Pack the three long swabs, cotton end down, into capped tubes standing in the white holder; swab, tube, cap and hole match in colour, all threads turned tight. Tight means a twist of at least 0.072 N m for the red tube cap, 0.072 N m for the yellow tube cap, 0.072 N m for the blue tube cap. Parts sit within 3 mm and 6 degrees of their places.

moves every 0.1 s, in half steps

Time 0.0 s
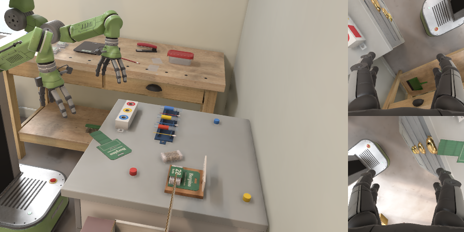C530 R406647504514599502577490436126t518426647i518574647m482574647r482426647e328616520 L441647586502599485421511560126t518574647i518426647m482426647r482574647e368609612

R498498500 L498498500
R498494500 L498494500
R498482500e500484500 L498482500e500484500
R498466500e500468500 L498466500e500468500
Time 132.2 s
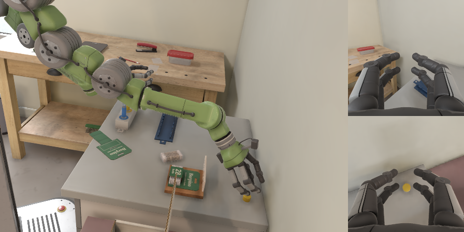C530 R578653426563571467453500411034t518475647i518525647m482524647r482476647e463591458 L485625554580500560560500420026t518520646i518479646m482480646r482521647e372594549

R497498501
hold
hold
hold
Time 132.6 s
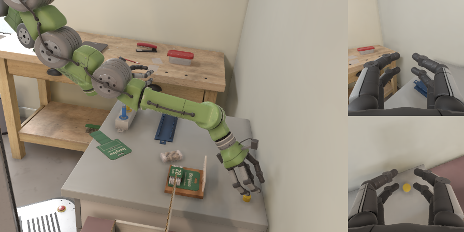C530 R578653426563571467454500411034t518475647i518525647m482524647r482476647e464591458 L485625554580500560560500420026t518520646i518479646m482480646r482521647e372594549

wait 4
R496496500
hold
hold
hold
R497500501
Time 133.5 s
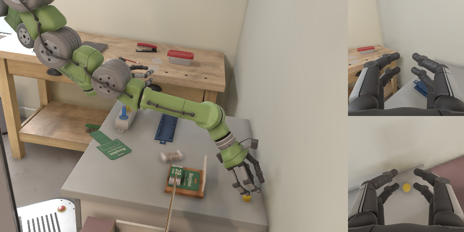C530 R578653426563571467453500411034t518475647i518525647m482524647r482476647e463591458 L485625554580500560560500420026t518520646i518479646m482480646r482521647e372594549

R497506501
R497512501
R496518500
R496522499
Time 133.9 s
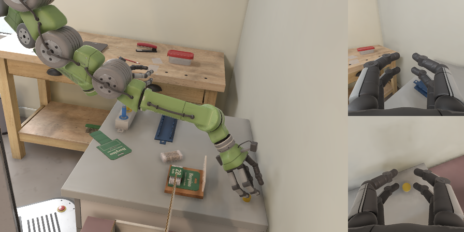C530 R578656426563571467454500411034t518475647i518525647m482524647r482476647e464591458 L485625554580500560560500420026t518520646i518479646m482480646r482521647e372594549

R496528500
R497522501
R497516501
R497508501
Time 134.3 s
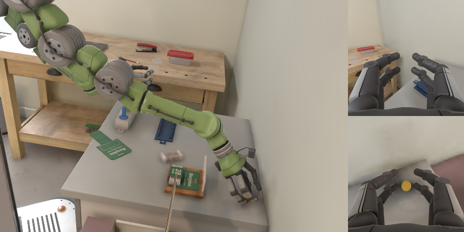C530 R578661425563571467453500412034t518475647i518525647m482524647r482476647e466592458 L485625554580500560560500420026t518520646i518479646m482480646r482521647e372594549

R496506500
hold
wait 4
R497500501
hold
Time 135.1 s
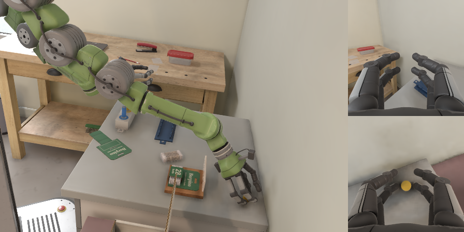C530 R578662425563571467453500412034t518475647i518525647m482524647r482476647e466591458 L485625554580500560560500420026t518520646i518479646m482480646r482521647e372594549

hold
Rt500503500i500497500m500497500r500503500
Rt500505500i500495500m500495500r500505500
Rt500505500i500495500r500505500
Rt500505500i500495500m500495500r500505500
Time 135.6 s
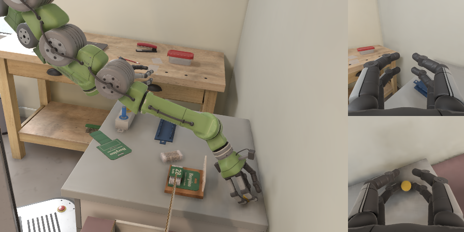C530 R578662425563571467453500411024t518480647i518520647m482521647r482480647e466591458 L485625554580500560560500420026t518520646i518479646m482480646r482521647e372594549

Rt500505500i500495500m500495500r500505500
Rt500502499i500497499m500497499r500504499
Rt500506498i500491497m500490497r500510497
Rt500510496i500484493m500483493r500517493
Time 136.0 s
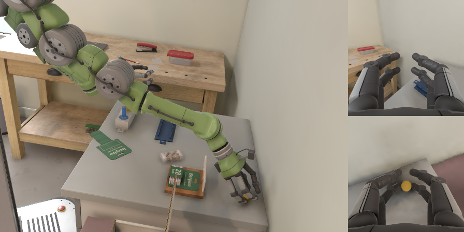C530 R578662425563571467453500411011t518486645i518513645m482518646r482482646e466591458 L485625554580500560560500420026t518520646i518479646m482480646r482521647e372594549

Rt500512495i500482492m500479491r500521491
hold
Rt500492503i500511505m500499501r500501500
Rt500492504r500502501
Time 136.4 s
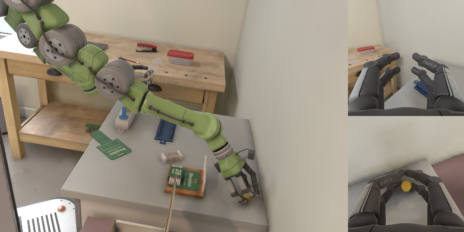C530 R578662425563571467453500411003t518489644i518508643m482518646r482482646e466591458 L485625554580500560560500420026t518520646i518479646m482480646r482521647e372594549

Rm500498501
Ri500505502
Rm500496500r500504499
Rt500503500i500498500m500498499r500503499
R498500499t500505500i500495500r500502499
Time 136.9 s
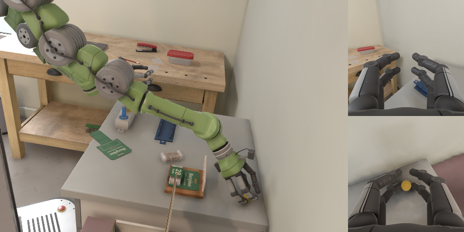C530 R578662425563571467453500411013t518486647i518515646m482518647r482482647e466591458 L485625554580500560560500420026t518520646i518479646m482480646r482521647e372594549

Rt500505500
Rt500505500i500496500
Rt500505500i500495500m500499500r500501500
Rt500505500i500495500
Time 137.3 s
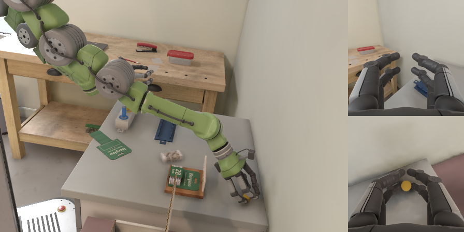C530 R578662425563571467453500411001t518492647i518509647m482518647r482482647e466591458 L485625554580500560560500420026t518520646i518479646m482480646r482521647e372594549

Rt500504500i500495500
Rt500501499i500499499m500497499r500503499
Rt500504497i500494497m500492497r500509497
R497498501t500503498i500495498m500493498r500507498
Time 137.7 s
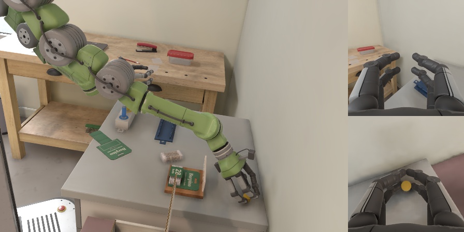C530 R578662425563571467453500411000t518494646i518507646m482518646r482482647e466591458 L485625554580500560560500420026t518520646i518479646m482480646r482521647e372594549

R496496500i500496498m500494498
R496494500
R498492499
hold
